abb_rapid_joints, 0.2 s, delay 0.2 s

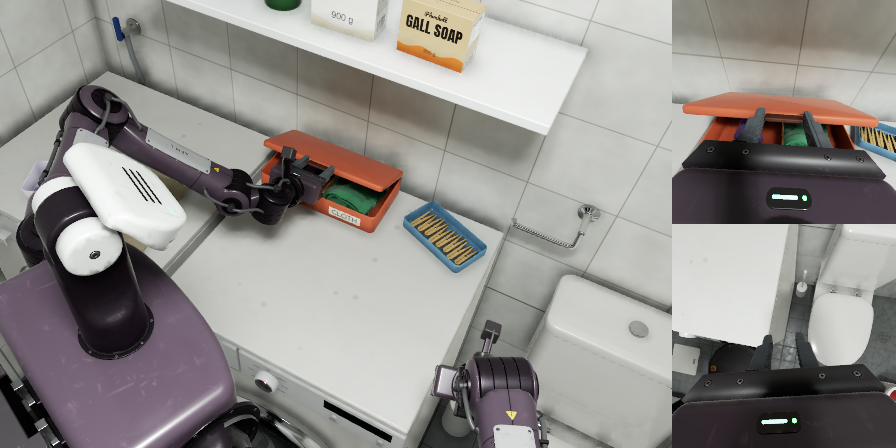R joints 107 72 -111 121 -58 -3 -77, 482 -225 161, 35 27 -90, 58 -81 -2, 32. L joints 89 58 -127 101 16 -60 -75, 655 348 147, 89 34 -29, 36 -93 -1, 54. Torso joints 773. Base. Camera -32 -420 1118, 47 47 -75, 75 -66 5
T_ROB_R: MoveAbsJ [106.9,71.7,-110.6,121.4,-57.5,-3.0,-76.6], vmax, fine, tool0;
T_ROB_R: g_MoveTo 32.5;
T_ROB_L: MoveAbsJ [89.0,58.4,-127.0,100.8,16.3,-60.3,-75.3], vmax, fine, tool0;
T_ROB_L: g_MoveTo 54.2;
Set_torso [773.4];
Set_base [0.0,0.0,0.0];

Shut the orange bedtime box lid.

T_ROB_R: MoveAbsJ [106.9,71.8,-110.6,121.4,-57.6,-3.0,-76.5], vmax, fine, tool0;
T_ROB_L: MoveAbsJ [80.4,55.5,-127.0,97.7,25.0,-60.3,-78.5], vmax, fine, tool0;
T_ROB_L: g_MoveTo 50.2;
Set_base [0.0,0.1,0.0];
